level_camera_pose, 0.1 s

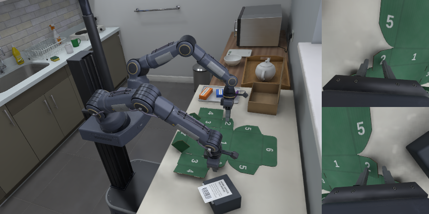R 137 868 765, 10 96 28, -35 30 -89, 40. L 273 867 1110, -11 96 -27, -35 -29 -89, 40. Base. Camera 899, -8 55 83, 99 14 0
R534717441510596528465530411040 L568717527489596473465471411040 B500500500

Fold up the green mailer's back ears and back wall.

R535718443511595529465531412040 L567719526488595471465469411040
